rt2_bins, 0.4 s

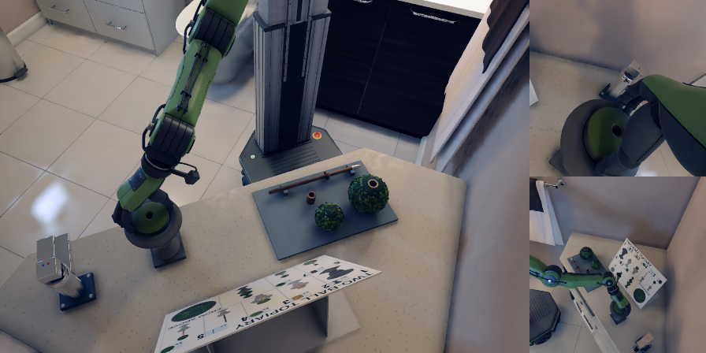R 521 -659 184, 0 0 -100, 15 -99 0, 76, tips 15 -1 124, 24 91 125, 6 90 125, -10 42 56. Base. Camera 976 -577 896, -52 23 -82, 39 92 1

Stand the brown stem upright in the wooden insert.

0 128 128 128 128 128 128 42 128 129 128 128 129 128 128 130 128 128 127 133 128 128 128
